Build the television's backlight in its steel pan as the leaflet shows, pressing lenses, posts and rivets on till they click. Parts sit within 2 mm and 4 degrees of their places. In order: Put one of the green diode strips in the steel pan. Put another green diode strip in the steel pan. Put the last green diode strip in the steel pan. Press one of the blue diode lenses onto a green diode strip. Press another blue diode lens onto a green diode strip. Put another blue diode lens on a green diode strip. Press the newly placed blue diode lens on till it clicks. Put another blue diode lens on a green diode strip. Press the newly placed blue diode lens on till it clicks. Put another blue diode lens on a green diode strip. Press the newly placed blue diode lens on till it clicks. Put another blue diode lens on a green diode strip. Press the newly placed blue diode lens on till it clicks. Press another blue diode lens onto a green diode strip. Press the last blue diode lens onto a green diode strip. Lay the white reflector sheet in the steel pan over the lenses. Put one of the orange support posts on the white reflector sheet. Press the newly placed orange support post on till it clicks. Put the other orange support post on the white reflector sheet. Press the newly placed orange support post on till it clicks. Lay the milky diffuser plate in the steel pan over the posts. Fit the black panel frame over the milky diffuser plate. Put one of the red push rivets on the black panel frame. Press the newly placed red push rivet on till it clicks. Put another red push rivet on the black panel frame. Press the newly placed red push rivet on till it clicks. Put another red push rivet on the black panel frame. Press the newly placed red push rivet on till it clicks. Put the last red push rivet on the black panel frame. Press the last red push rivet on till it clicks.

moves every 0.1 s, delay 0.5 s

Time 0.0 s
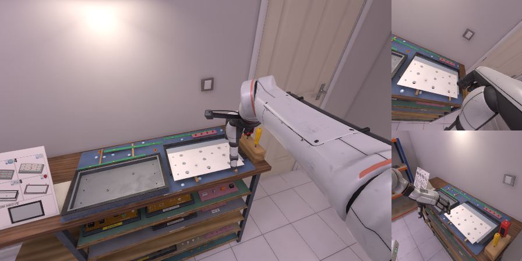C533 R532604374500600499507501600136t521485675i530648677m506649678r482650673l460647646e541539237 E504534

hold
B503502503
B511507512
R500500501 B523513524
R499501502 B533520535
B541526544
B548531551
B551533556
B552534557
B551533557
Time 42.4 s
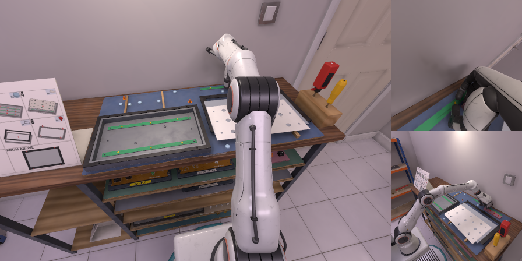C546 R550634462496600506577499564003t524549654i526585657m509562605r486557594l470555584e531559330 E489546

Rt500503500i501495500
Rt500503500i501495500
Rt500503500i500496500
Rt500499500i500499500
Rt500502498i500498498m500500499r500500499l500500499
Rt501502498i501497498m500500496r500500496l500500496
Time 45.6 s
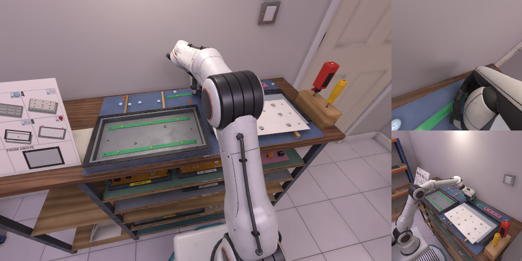C546 R505634446496600506572499569000t524555655i526576657m509563595r486559584l469558577e516551318 E489546

Rt500494500i499508500m500500502r500499502l500499501
Rt500494501i498508501m500500503r500498504l500499502
Rt500494501i499507501m499501505r500497505l500500504
Rm499501505r500498504l500501504
Rt501494500i499505500m500500503r500500503l501500502
R500496499i499504501m500500503r500500503l501500502
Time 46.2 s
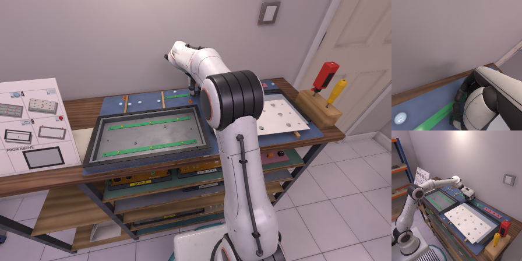C546 R503634445495600505572500569000t524553654i526578656m509563595r486559584l469558577e516550317 E489546

R500492499t500496500i499505501m500500503
R501487499t499500500r500500502l500499502
R501484499t500501500i500500499m500499502r500501502
R501488500i500498499m500499502
Rt500501500l501499501
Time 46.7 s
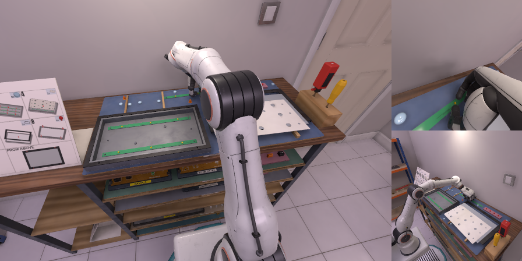C546 R503634445495600505572500569008t524545655i525587656m509563601r486556590l469558581e516550317 E489546

hold
Ri500499500l501499501
hold
hold
R500499498501495499500
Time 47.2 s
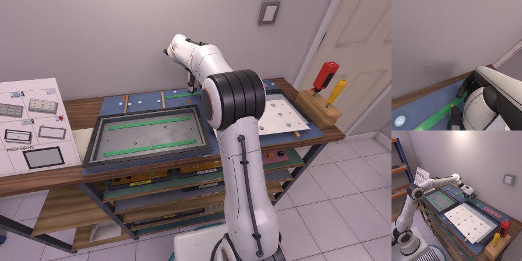C546 R503628445495600505572500569012t524543654i525591656m509562604r486557593l469556583e516549316 E489546

R499499497501490499500
R499499496501486498500
R499499496501484498500
R499499496501484498500
R499498496502484498500
R499498496502483499500
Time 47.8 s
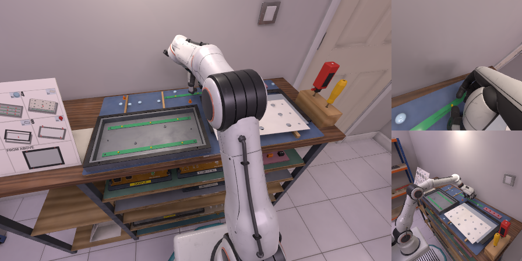C546 R503628444496600505568499573011t524544655i525590657m509562605r486557594l470555584e516549316 E489546

R499498496502483499500
R499499496502483499500
R499500496502483499500
R499499496502484499500
R499500496502484499500
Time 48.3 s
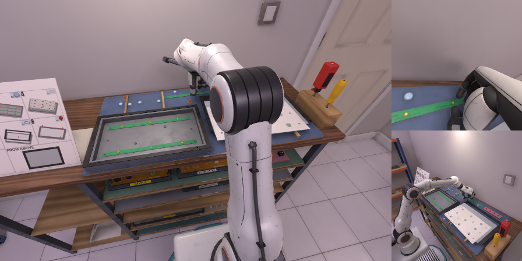C546 R502628443499600506543495590011t524544655i525590657m509562605r486557594l470555584e520544310 E489546

R499500496502483499500
R500501496502483500500
R500503496502484500500
R500505496502486500500
R499506497502489501500
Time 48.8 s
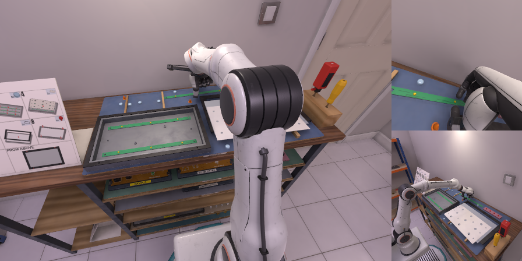C546 R501629441500600509512492599011t524544655i525590657m509562605r486557594l470555584e523541304 E489546

R501507498501493501500
R504505499
R506501500500499500500
R507499501
R507499501
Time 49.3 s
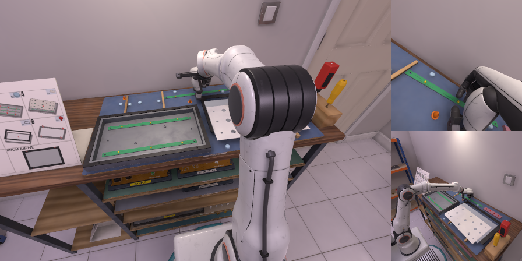C546 R500631440498599512483488598011t524544655i525590657m509562605r486557594l470555585e526540302 E489546

R507500500
R507500500
R506500500
R504499500
Rt500499501
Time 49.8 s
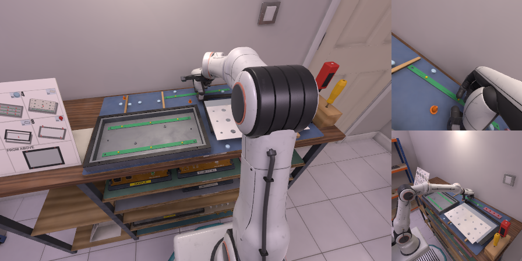C546 R503632440498599512478488597011t524544654i525590657m509562605r486557594l470555585e527540303 E489546

R500497499
R498493501
R495489504
R493488511497500500500
R493490515494500499500t500500499
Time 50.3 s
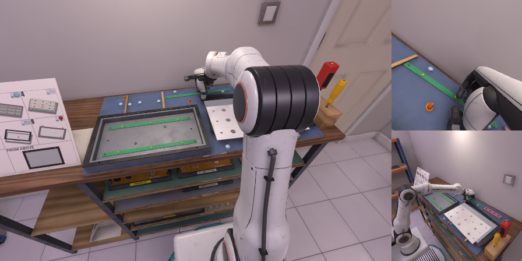C546 R505632441498599512478488597010t525544654i525590657m509562605r486557594l470555585e528541303 E489546

R496494510495500499500
R499497502
hold
hold
R500506500
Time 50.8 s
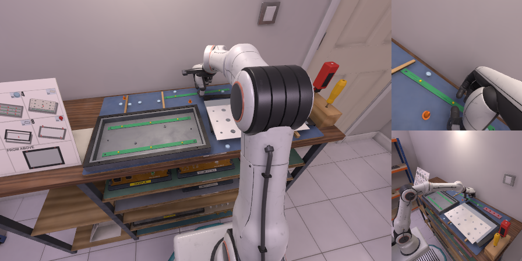C546 R503628444498600509478491597011t525544655i525590657m509562605r486557594l470555584e527542306 E489546

R501513500500499500500
R501515499
R501511499
R500507499
R500504499
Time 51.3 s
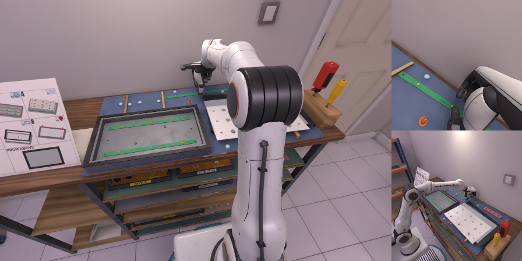C546 R502628446499600506478494597011t525544654i525590657m509562605r486557594l470555584e527544310 E489546

hold
hold
Rt500502501i500497500
Rt500504501i501495500
Ri501495500
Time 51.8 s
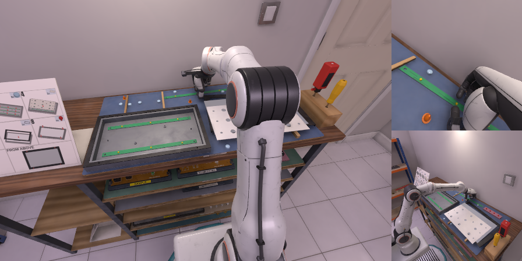C546 R502634446499600506477494597011t525544654i525590657m509562605r486557594l470555585e527545311 E489546

Rt500504500i501495500
Rt500503500i500495500
Rt500503500i500495500
Rt500503500i500495500
Rt500499500i500499500
Rt501502498i501496497m500500499r500500499l500500499
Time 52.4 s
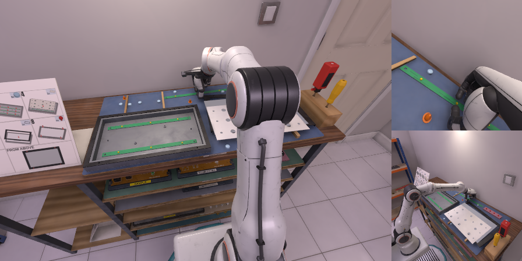C546 R502634446499600506477494597006t524547655i525586657m509562605r486557594l470555584e527545311 E489546

Rt501506497i502494496m500500495r500500496l500500496
Rt501508497i502492496l501501496
Ri501492496m500500495r500500496l501501496
Rt501509497i501491496m500500496r500500496l501501496
Rm500500496r500500496
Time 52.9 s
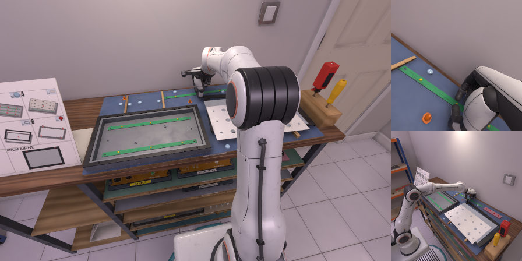C546 R502634446499600506477494597002t524548655i526582658m509562605r486557594l470555584e527545311 E489546

Rm500500496r500501496l500501497
Rm500500496r500501496l500501497
R501497500m500500496r499501496l500501497
R500493499m500500496r499501496l500501497
R498484496
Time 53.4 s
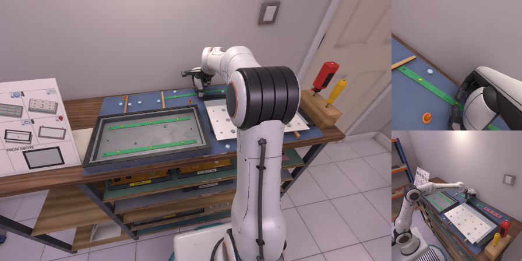C546 R502634446499600506477494597002t525548655i526581657m509562598r486557588l470556579e527545311 E489546

R495476491m500501497r500502498l500501498
R488473480
R481476469
R476483462500501500500m500501500r499502499
R474490458
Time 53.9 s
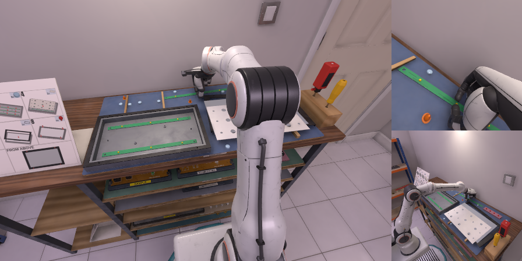C546 R502633445499600505477494597002t525548655i526581657m509562592r486558582l470558574e527544311 E489546

R473495457
R473498457
R472500457498500500500
R473500458
R472500456
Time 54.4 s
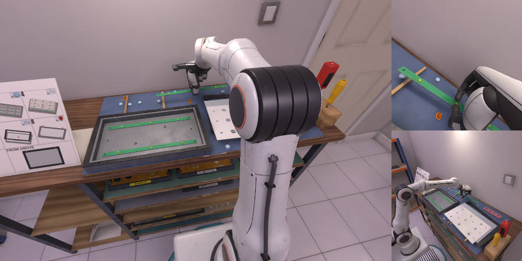C546 R494622433499600507478493597003t525548655i526581657m509563589r486560580l469559572e526538298 E489546

R473499456499501500500
R473499457
R473500457
R473502458498500500500
R473504458
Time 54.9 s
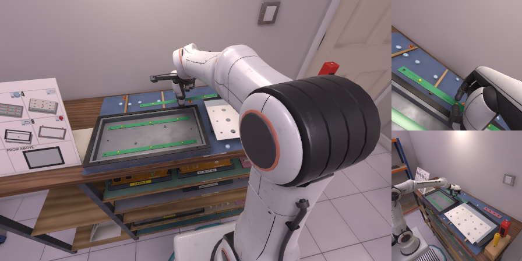C546 R479621411499600506479493598003t525548655i526581657m509564589r485561580l469559572e526534280 E489546

R474508459
R476512462
R483517473
R490519484498500500500
R496513493
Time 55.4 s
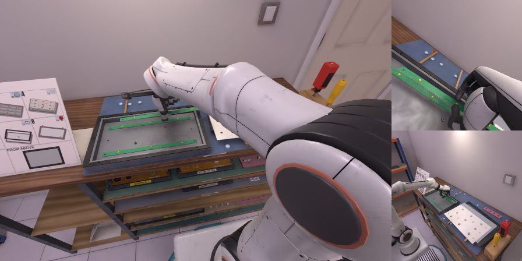C546 R465621388499600507480493598003t525548655i526581657m509564589r485561580l469559572e531532267 E489546

R499504498499500501500
hold
hold
hold
hold
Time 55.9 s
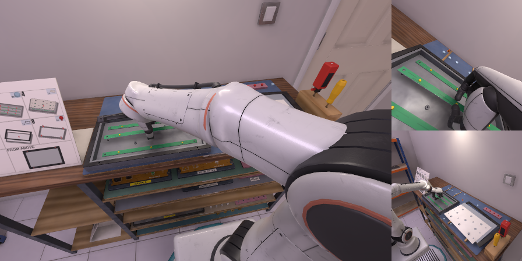C546 R454628371500600506481494598003t525548655i526581657m509564589r485561580l469559572e533532265 E489546

hold
R502500500
hold
hold
hold
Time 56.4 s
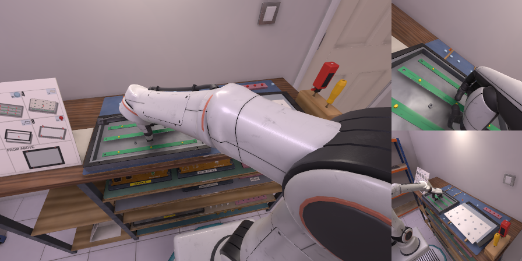C546 R453629370499600505481495598003t525548655i526581657m509564589r485561580l469559572e533532265 E489546

R500501501500501501500
R500503503
R501505502500500501500
R501504500500500501500
R501503500
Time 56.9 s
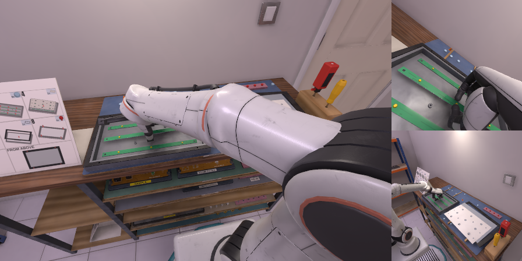C546 R454629371499600505481495598003t525548655i526581657m509564589r485561580l469559572e533532265 E489546

R501502500
R501502500
R501501500t501507496i501494497
Rt500503499i500498499
Rt500499500i500501500
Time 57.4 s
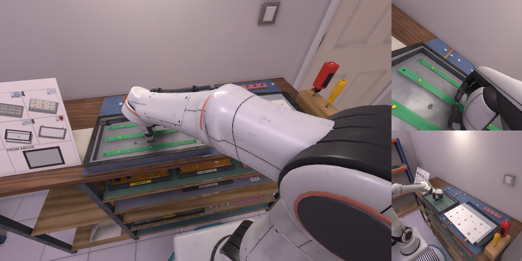C546 R453631371498600505482495598003t525548655i526581657m509564589r485561580l469559572e532532266 E489546

Rt500498500
Rt500497500i500503500
Rt500495500i499507500m500499505r500499502l501498503
Rt500497500m500499508r501495505l500498505
Rt500500499m500499508r500497508l501496506
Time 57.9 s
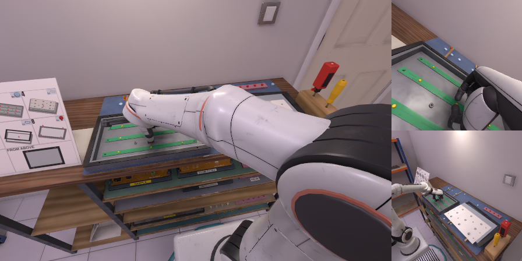C546 R453633371498600505482495598003t525548655i526581657m509564589r485561580l469559572e532532266 E489546

Rm500500508r500499505l501498507
Rm500499508r500500504l501500505
Rt500499500i500502499m500498505r500500503l500501504
R501498500m500500503r500500503l501500503
R501494500t500499500i500501499m500500502r500500503
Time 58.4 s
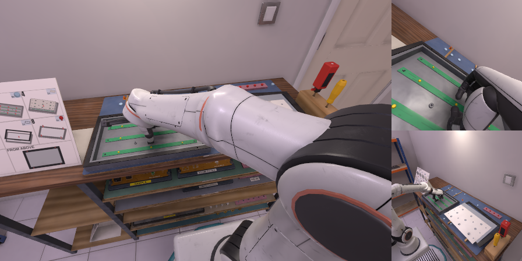C546 R453632371498600505482495598010t525543655i525587657m509563594r486559582l469557575e532532266 E489546

R501489499r500500503l501500502
R501486499i500499500r500500503
R501491499
R500497500
hold
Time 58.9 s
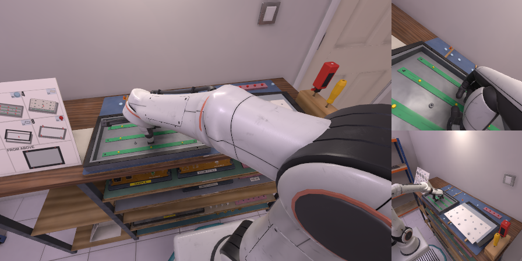C546 R454632371498600505482495598010t525544654i525590656m509561604r486557590l469556583e532532266 E489546

R501499500
R501497502t500502500i500498500
R502490512m500500499l500500499
R502484524m500501500l500499500
R502485538t500502499i500498499l500500499
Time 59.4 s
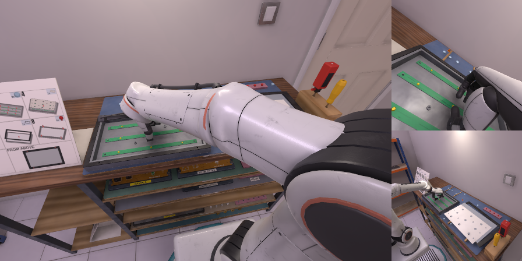C546 R453628371498600505482495598011t524543654i525589656m509561605r486557594l470556585e533532265 E489546

R503490548500500499500t500505498i500496498m500500497r500501496l501501497
R503494553t499500500i500499500m499500500r499500500l501500500
R503497554t500499501i500501501r500500501
R504499553501500500500m500500502
R504500553l500500501
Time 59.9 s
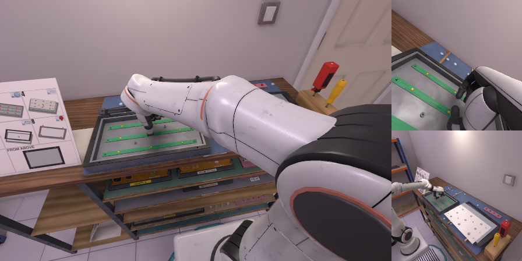C546 R454624377498600505482495598008t525545654i525588656m509561605r486557594l470556584e531532267 E489546

R503503552
R503507549502500500500
R503511538
R502513525
R501509511
